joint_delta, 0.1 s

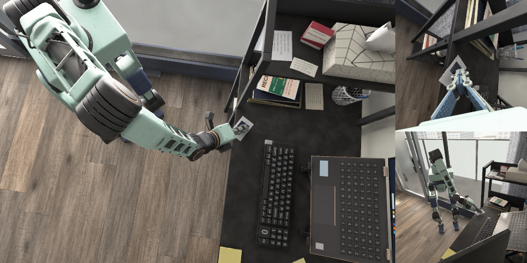R joints -2 69 16 97 91 32 -71, 527 332 19, 14 75 -65, 12 64 76, 0. Torso joints 392. Camera 584 70 986, -15 12 -98, 60 80 0

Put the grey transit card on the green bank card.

R507497496517505495486500
